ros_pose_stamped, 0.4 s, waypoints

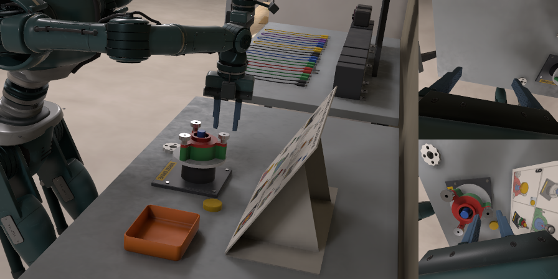R 506 -33 979, -1 0 -100, 99 16 -1, 35. L 440 352 1062, 0 0 -100, 0 -100 0, 110. Base. Camera 841 -1533 1540, -22 90 -37, 96 27 8
right_pose: {position: {x: 0.5062, y: -0.0330, z: 0.9790}, orientation: {x: -0.648, y: -0.761, z: 0.004, w: 0.003}}
right_gripper: {position: 0.0348}
left_pose: {position: {x: 0.4402, y: 0.3516, z: 1.0620}, orientation: {x: 1.000, y: 0.001, z: 0.000, w: 0.000}}
left_gripper: {position: 0.1100}
base: {forward: 0.0000, left: 0.0000, turn_left: 0.000}

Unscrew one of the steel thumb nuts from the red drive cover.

right_pose: {position: {x: 0.5056, y: -0.0339, z: 0.9673}, orientation: {x: -0.769, y: -0.639, z: 0.004, w: 0.004}}
left_pose: {position: {x: 0.4404, y: 0.3516, z: 1.0619}, orientation: {x: 1.000, y: 0.001, z: 0.000, w: 0.000}}
base: {forward: -0.0002, left: 0.0001, turn_left: 0.000}
